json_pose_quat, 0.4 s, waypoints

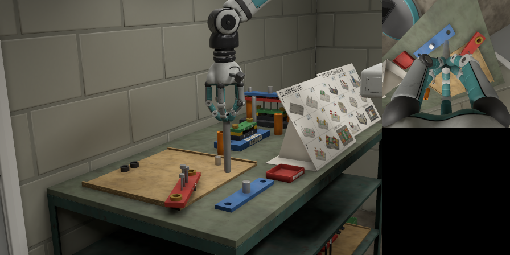R 441 488 261, 0 0 -100, 100 0 0, 13, tips 0 -14 146, 13 -4 145, 8 12 146, -9 13 146, -15 -5 146. Base. Camera -250 1588 544, 58 -78 -23, -81 -59 -4
{"arm": {"position": [0.441, 0.488, 0.261], "rotation": [0.000, -0.706, -0.708, 0.002], "gripper": 0.013, "thumb": [0.000, -0.014, 0.146], "index": [0.013, -0.004, 0.145], "middle": [0.008, 0.012, 0.146], "ring": [-0.009, 0.013, 0.146], "little": [-0.015, -0.005, 0.146]}, "base": [0.000, 0.000, 0.000]}

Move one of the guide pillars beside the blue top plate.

{"arm": {"position": [0.430, 0.508, 0.198], "rotation": [0.002, -0.706, -0.708, -0.001], "gripper": 0.000, "thumb": [0.000, 0.007, 0.132], "index": [-0.011, 0.003, 0.128], "middle": [-0.010, -0.011, 0.124], "ring": [0.007, -0.013, 0.124], "little": [0.013, 0.005, 0.125]}, "base": [-0.001, 0.000, 0.000]}
